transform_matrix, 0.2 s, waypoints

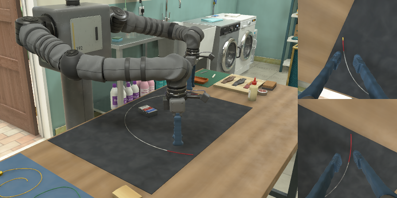R 701 -134 55, 5 5 -100, 58 -81 -1, 31. L 446 361 51, -1 0 -100, 31 -95 0, 31. Camera 1205 -928 582, -58 72 -38, 78 63 1
right matrix: 0.811 0.583 0.047 0.701 0.581 -0.813 0.046 -0.134 0.065 -0.010 -0.998 0.055; gripper: 0.031
left matrix: 0.951 0.309 -0.006 0.446 0.309 -0.951 -0.003 0.361 -0.007 0.001 -1.000 0.051; gripper: 0.031

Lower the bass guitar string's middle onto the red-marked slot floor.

right matrix: 0.906 0.417 0.071 0.724 0.416 -0.909 0.029 -0.135 0.076 0.003 -0.997 0.038
left matrix: 0.844 0.537 -0.003 0.445 0.537 -0.844 0.004 0.373 -0.001 -0.005 -1.000 0.036
